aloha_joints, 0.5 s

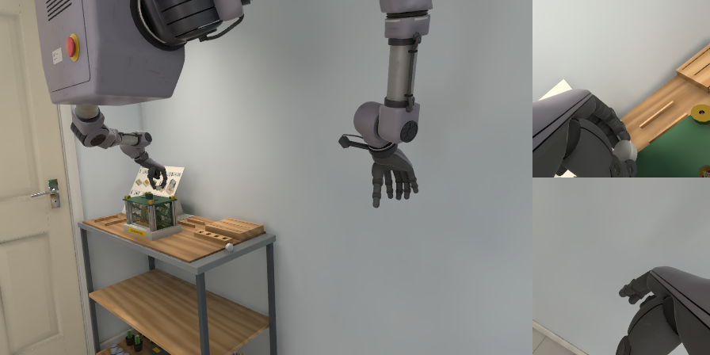R joints -65 130 103 -25 -22 154, 487 -386 268, 0 0 -100, 100 0 0, 96, tips 15 -12 123, 26 105 124, 5 106 125, -16 106 122, -40 102 103. L joints 18 51 57 67 -53 -33, 479 677 212, 0 0 -100, -100 2 0, 21, tips 15 -28 124, 22 -65 125, 5 -65 125, -12 -43 56, -28 -40 51. Torso joints 688. Base. Camera -334 -715 453, 74 66 -14, 66 -75 -4
[0.308, 0.887, 0.987, 1.173, -0.927, -0.584, 0.22, 0.015, -0.028, 0.124, 0.022, -0.065, 0.125, 0.005, -0.065, 0.125, -0.012, -0.043, 0.056, -0.028, -0.040, 0.051, -1.134, 2.266, 1.793, -0.435, -0.390, 2.682, 1.00, 0.015, -0.012, 0.123, 0.026, 0.105, 0.124, 0.005, 0.106, 0.125, -0.016, 0.106, 0.122, -0.040, 0.102, 0.103, 0.688, 0.000, 0.000, 0.000]

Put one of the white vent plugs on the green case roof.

[0.176, 1.001, 0.946, 1.401, -0.866, -0.705, 0.07, 0.017, -0.044, 0.120, 0.021, -0.056, 0.122, 0.005, -0.057, 0.122, -0.012, -0.043, 0.056, -0.027, -0.039, 0.051, -1.134, 2.267, 1.793, -0.432, -0.390, 2.681, 1.00, 0.015, -0.012, 0.123, 0.026, 0.105, 0.124, 0.005, 0.106, 0.125, -0.016, 0.106, 0.122, -0.040, 0.102, 0.103, 0.688, 0.000, 0.000, 0.000]
